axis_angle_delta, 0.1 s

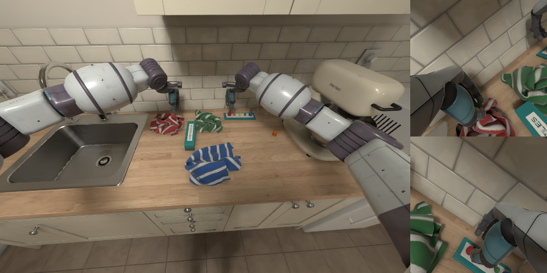R 902 -220 992, 0 1 -100, 100 0 0, 34, tips 21 31 153, 30 85 155, 5 86 155. L 855 103 1027, 0 0 -100, -99 17 0, 12, tips 22 -42 153, 30 -73 154, 6 -76 154. Base. Head -5 45. Camera 195 -7 1449, 70 -6 -71, -9 -100 0

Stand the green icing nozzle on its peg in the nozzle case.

right position: -0.3 -0.4 0.1; rotation: 0.01 0.01 -1.00 0.5; gripper: 3.4; thumb: 0.0 -0.1 0.0; index: 0.0 0.1 0.0; middle: 0.0 0.0 0.0
left position: 0.0 -0.3 0.1; gripper: 0.0; thumb: 0.1 -1.0 -0.3; index: 0.0 0.7 -0.2; middle: 0.0 0.4 -0.2
base: 0.0 0.0 0.0
